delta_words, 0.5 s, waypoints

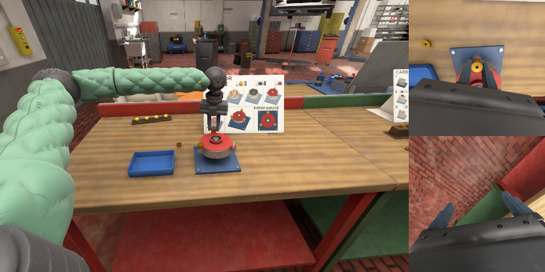R 787 280 141, 0 100 0, -86 0 51, 110. L 38 391 683, 0 100 -1, 98 0 -19, 24. Head 31 32. Camera 504, 0 54 84, 100 0 0

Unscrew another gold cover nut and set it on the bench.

R right 0 tipaway 0 L up 1 away 1 tipaway 1 ccw 62 close 23 E500500
